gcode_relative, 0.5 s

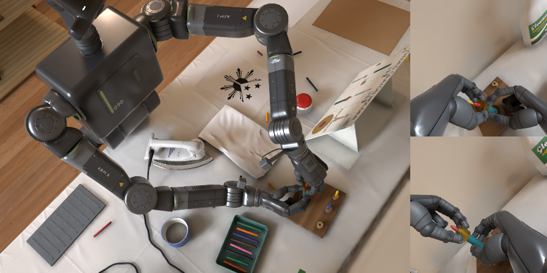R 604 156 80, 41 91 -1, 91 -41 0, 11, tips 15 33 124, 24 59 125, 6 59 125, -10 43 56, -22 42 51. L 605 160 127, -1 1 -100, -100 9 1, 16, tips 16 -29 125, 23 -61 125, 6 -60 126, -10 -43 56, -22 -42 51. Base. Camera 794 -282 1270, -41 29 -86, 75 65 -14

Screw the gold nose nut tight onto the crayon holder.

T1 G91 G1 X0.0 Y0.0 Z0.0 A0.0 B0.0 C0.0 S0.0
T2 G91 G1 X-0.6 Y-0.6 Z-0.2 A-0.5 B-0.2 C-32.6 S1.6
